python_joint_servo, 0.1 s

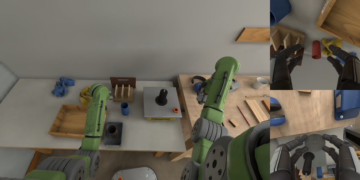R joints 35 -5 72 45 59 -147 -138, 452 -456 168, 0 0 -100, -96 29 0, 37, tips 19 -26 146, 18 27 146, -18 28 146, -18 -27 146. L joints -10 20 -14 104 21 -101 -38, 602 148 62, 46 10 -88, -21 98 0, 71, tips 18 44 147, 18 -44 146, -18 -44 147, -18 44 147. Torso joints 845. Base. Camera 106 -11 788, 59 -7 -80, -13 -99 0
right.servo_j([0.607, -0.082, 1.260, 0.783, 1.033, -2.566, -2.414])
right.gripper.move(0.037)
right.move_thumb(0.019, -0.026, 0.146)
right.move_index(0.018, 0.027, 0.146)
right.move_middle(-0.018, 0.028, 0.146)
right.move_ring(-0.018, -0.027, 0.146)
left.servo_j([-0.180, 0.355, -0.246, 1.807, 0.362, -1.759, -0.661])
left.gripper.move(0.071)
left.move_thumb(0.018, 0.044, 0.147)
left.move_index(0.018, -0.044, 0.146)
left.move_middle(-0.018, -0.044, 0.147)
left.move_ring(-0.018, 0.044, 0.147)
torso.move(0.845)
base.move(0.000, 0.000, 0.000)

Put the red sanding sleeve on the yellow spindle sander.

right.servo_j([0.607, -0.082, 1.262, 0.781, 1.035, -2.568, -2.413])
right.gripper.move(0.023)
right.move_thumb(0.017, -0.003, 0.137)
right.move_index(0.021, -0.007, 0.132)
right.move_middle(-0.015, -0.007, 0.132)
right.move_ring(-0.015, 0.007, 0.132)
left.servo_j([-0.163, 0.505, -0.262, 1.577, 0.244, -1.617, -0.607])
left.move_middle(-0.018, -0.044, 0.146)
left.move_ring(-0.018, 0.044, 0.146)
